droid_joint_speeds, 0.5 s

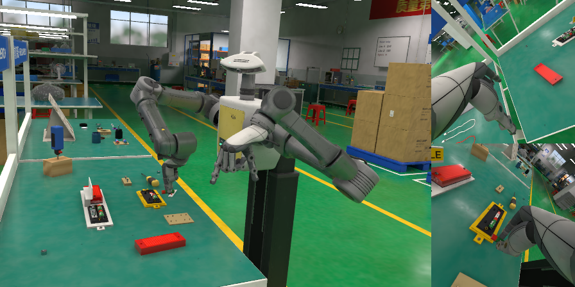R joints 107 9 -99 88 -71 98 6, 410 73 73, 1 0 -100, -3 -100 0, 0, tips 17 40 134, 17 63 135, 7 49 68, -11 47 60. L joints -17 75 54 132 86 -94 26, 397 546 265, 0 0 -100, -100 0 0, 74, tips 9 10 133, 17 -112 134, 6 -47 80, -11 -43 71. Torso joints 635. Base. Camera 882 1393 568, -44 -87 -21, -90 43 6

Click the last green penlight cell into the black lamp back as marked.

[-0.20, 0.34, -0.05, 0.00, 0.39, -0.12, 0.74, 1.00, 0.000, 0.000, 0.000, 0.000, 0.000, 0.000, 0.000, 0.000, 0.000, 0.000, 0.000, 0.000, 0.00, 0.00, 0.00, 0.00, 0.00, 0.00, 0.00, 0.29, 0.000, 0.000, 0.000, 0.000, 0.000, 0.000, 0.000, 0.000, 0.000, 0.000, 0.000, 0.000, 0.000, 0.000, 0.000, 0.000]
